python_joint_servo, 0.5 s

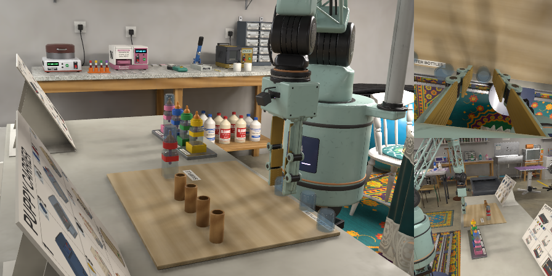R joints -24 36 137 0 8 43, 505 214 46, 0 0 -100, -33 -95 0, 52. Torso joints 154. Base. Camera 1316 834 418, -65 -71 -26, -75 67 3
arm.servo_j([-0.423, 0.622, 2.387, 0.006, 0.136, 0.748])
arm.gripper.move(0.052)
torso.move(0.154)
base.move(0.000, 0.000, 0.000)

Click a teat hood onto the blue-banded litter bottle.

arm.servo_j([-0.422, 0.622, 2.388, 0.010, 0.133, 0.750])
arm.gripper.move(0.012)
